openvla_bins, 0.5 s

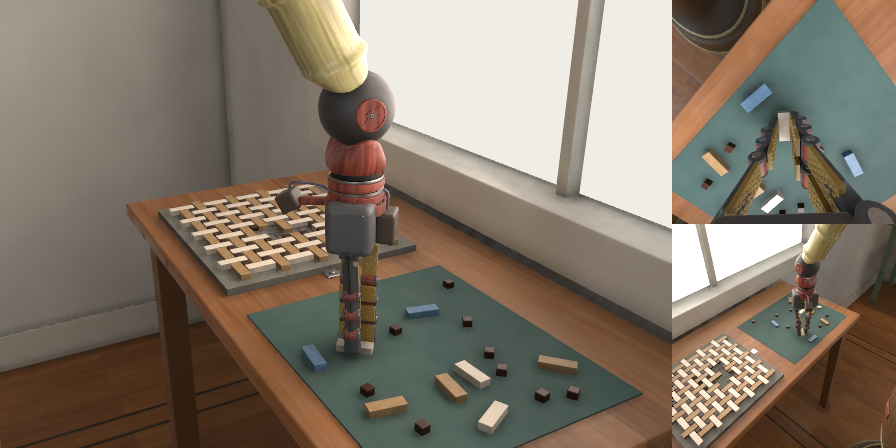R 23 132 857, 0 93 38, 23 -37 90, 16. Camera 469, 0 -93 -38

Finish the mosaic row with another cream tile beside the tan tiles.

127 115 126 128 125 127 24
